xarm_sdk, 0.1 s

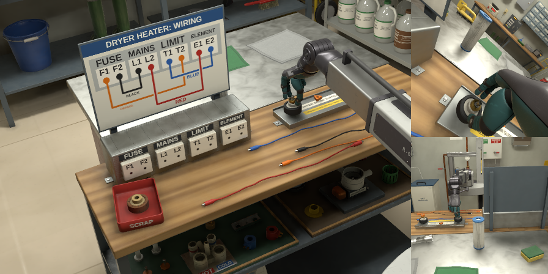R 811 -13 79, 0 1 -100, 100 1 0, 40, tips 14 20 122, 24 75 123, 6 75 123, -9 30 76, -18 31 67. Base. Camera -478 804 1000, 77 -30 -57, -42 -90 -9
arm.set_servo_cartesian([810.8, -13.1, 78.6, -179.7, -0.4, 90.3])
arm.set_gripper_position(366)
arm.move_thumb(14.5, 20.0, 122.1)
arm.move_index(24.1, 74.8, 123.1)
arm.move_middle(6.4, 75.4, 122.7)
arm.move_ring(-8.7, 30.4, 76.1)
arm.move_little(-17.9, 31.3, 67.1)
base.move(0.0, 0.0, 0.0)

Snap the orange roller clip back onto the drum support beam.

arm.set_servo_cartesian([810.8, -13.2, 78.6, -179.8, -0.4, 90.3])
arm.set_gripper_position(372)
arm.move_thumb(14.6, 19.3, 122.0)
arm.move_index(24.0, 75.6, 123.1)
arm.move_middle(6.4, 75.8, 122.6)
arm.move_ring(-8.7, 31.4, 78.1)
arm.move_little(-18.1, 32.2, 70.0)
base.move(0.0, 0.2, 0.0)
